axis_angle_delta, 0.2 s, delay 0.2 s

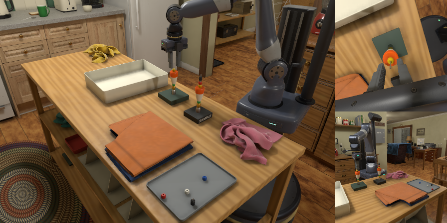R 321 -363 179, -1 1 -100, -94 35 1, 27. Base. Camera 1227 318 621, -67 -53 -52, -62 78 0

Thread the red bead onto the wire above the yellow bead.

position: 5.2 3.6 3.8; rotation: -0.34 0.06 0.94 8.9
base: 0.0 0.0 0.0
